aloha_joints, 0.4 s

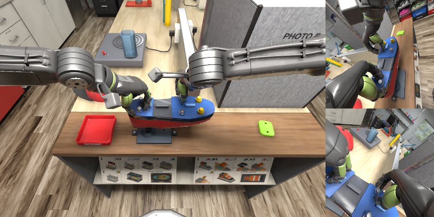R joints 107 31 -107 118 59 -73 91, 475 -63 1007, 4 1 -100, 100 6 4, 24, tips 15 27 125, 24 66 126, 6 66 125, -10 39 65, -22 40 58. L joints 114 46 -115 123 80 -40 33, 422 76 1006, 1 -3 -100, -64 77 -3, 25, tips 15 -27 124, 24 -67 125, 6 -66 125, -10 -40 66, -21 -40 59. Torso joints 428. Base. Head 0 50. Camera 100 0 1392, 64 0 -77, 0 -100 0
[1.990, 0.804, -2.015, 2.148, 1.394, -0.695, 0.580, 0.26, 0.015, -0.027, 0.124, 0.024, -0.067, 0.125, 0.006, -0.066, 0.125, -0.010, -0.040, 0.066, -0.021, -0.040, 0.059, 1.869, 0.548, -1.861, 2.063, 1.028, -1.278, 1.588, 0.25, 0.015, 0.027, 0.125, 0.024, 0.066, 0.126, 0.006, 0.066, 0.125, -0.010, 0.039, 0.065, -0.022, 0.040, 0.058, 0.428, 0.000, 0.000, 0.000, -0.001, 0.872]

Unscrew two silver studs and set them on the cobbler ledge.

[1.738, 0.827, -1.742, 1.939, 1.914, -0.841, -0.390, 0.26, 0.015, -0.026, 0.124, 0.024, -0.067, 0.125, 0.006, -0.066, 0.125, -0.010, -0.040, 0.066, -0.021, -0.039, 0.060, 1.850, 0.365, -1.834, 1.956, 1.129, -1.617, 2.030, 0.25, 0.015, 0.027, 0.125, 0.024, 0.065, 0.126, 0.006, 0.067, 0.125, -0.010, 0.040, 0.066, -0.021, 0.040, 0.059, 0.427, 0.000, 0.000, 0.000, 0.000, 0.872]
